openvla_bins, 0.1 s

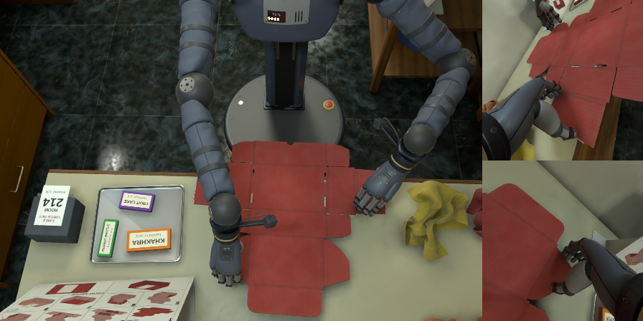R -12 258 1182, 8 25 97, -6 97 -24, 62, tips 15 10 125, 20 88 125, 4 85 125, -12 85 122, -27 87 109. L 354 90 1261, 6 44 90, 74 -63 26, 85, tips 14 4 124, 21 -97 126, 4 -96 125, -12 -97 122, -28 -95 107. Base. Camera 1218, -7 -42 -90

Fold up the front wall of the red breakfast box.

128 122 122 127 128 128 155 128 128 128 128 128 128 128 128 128 128 128 128 128 128 128 128 128 128 128 128 128 183 128 127 128 128 129 128 128 129 128 128 128 128 128 128 128 128 128 128
